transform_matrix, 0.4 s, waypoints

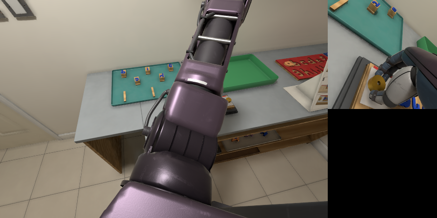R 67 -518 55, 0 0 -100, 29 -96 0, 22, tips 12 21 104, 20 56 106, 6 55 105, -9 36 47, -18 35 43. Base. Head -74 53. Camera 68 -75 593, 16 -58 -80, -96 -27 0
matrix: 0.957 0.289 0.003 0.067 0.289 -0.957 0.002 -0.518 0.004 -0.001 -1.000 0.055; gripper: 0.022; thumb: 0.012 0.021 0.104; index: 0.020 0.056 0.106; middle: 0.006 0.055 0.105; ring: -0.009 0.036 0.047; little: -0.018 0.035 0.043
base: 0.000 0.000 0.000
head: -1.299 0.921

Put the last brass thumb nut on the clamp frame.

matrix: 0.701 0.712 -0.051 0.070 0.713 -0.699 0.055 -0.517 0.004 -0.075 -0.997 0.055; gripper: 0.033; thumb: 0.012 0.016 0.105; index: 0.020 0.062 0.106; middle: 0.005 0.061 0.105; ring: -0.009 0.035 0.050; little: -0.018 0.033 0.045
